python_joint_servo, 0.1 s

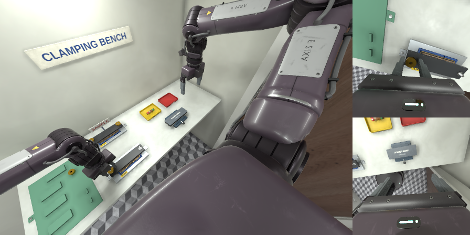R joints -18 127 8 99 -69 33 114, 440 -455 278, 0 0 -100, 0 -100 0, 110. L joints 87 25 -108 97 -71 -5 -2, 444 78 56, 0 0 -100, 28 -96 0, 37. Torso joints 761. Base. Camera 112 -53 661, 46 -42 -78, -67 -74 0
right.servo_j([-0.316, 2.225, 0.137, 1.733, -1.209, 0.568, 1.992])
right.gripper.move(0.110)
left.servo_j([1.518, 0.435, -1.887, 1.688, -1.236, -0.086, -0.043])
left.gripper.move(0.037)
torso.move(0.761)
base.move(0.000, 0.000, 0.000)

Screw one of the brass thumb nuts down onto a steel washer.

right.servo_j([-0.317, 2.225, 0.136, 1.733, -1.209, 0.567, 1.993])
left.servo_j([1.473, 0.444, -1.831, 1.679, -1.279, -0.123, 0.461])
